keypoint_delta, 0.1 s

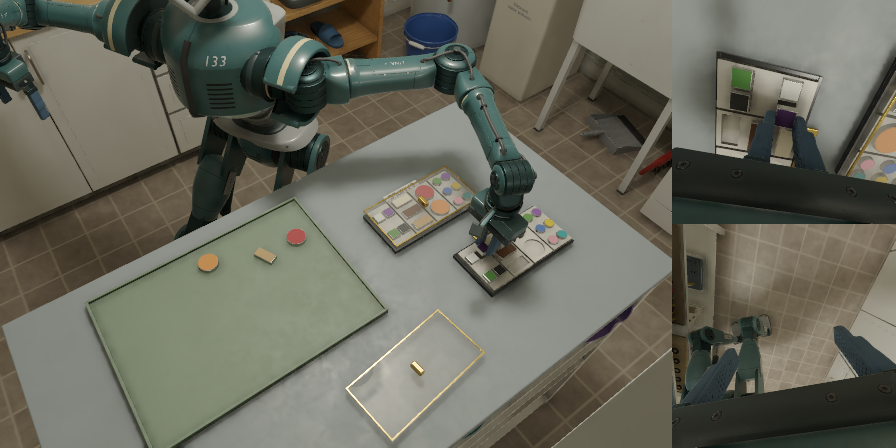R -710 788 943, 0 100 0, -88 0 47, 110. L 317 908 640, 0 100 0, -56 0 83, 21. Base. Camera 958, 0 79 61, 100 0 0

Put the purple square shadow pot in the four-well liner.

R500500500 L500506500505500493495500507 B500500500
